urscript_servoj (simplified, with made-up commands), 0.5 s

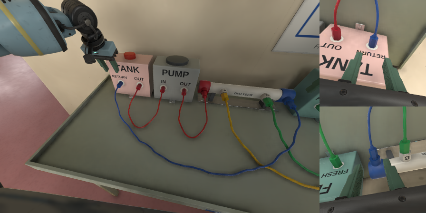R joints 110 58 -60 69 75 -104 11, 578 -511 183, 18 -2 -98, 7 100 -1, 39. L joints 133 41 -101 80 -87 78 -146, 639 276 183, 33 -3 -94, 8 100 0, 39. Torso joints 437. Base. Head 6 45. Camera 178 9 441, 70 8 -71, 11 -99 0
right: servoj([1.9210, 1.0057, -1.0540, 1.2033, 1.3147, -1.8142, 0.1986])
right: rq_move(164)
left: servoj([2.3126, 0.7153, -1.7570, 1.3957, -1.5182, 1.3697, -2.5489])
left: rq_move(164)
set_torso([0.437])
set_base([0.000, 0.000, 0.0000])
set_head([0.1132, 0.7907])

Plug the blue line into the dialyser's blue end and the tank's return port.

right: servoj([1.8910, 1.1807, -1.0271, 1.4851, 1.4227, -1.8575, 0.3212])
left: servoj([2.3772, 0.8650, -1.7484, 1.6784, -1.5250, 1.4195, -2.4164])
set_torso([0.436])
set_head([0.1123, 0.7893])
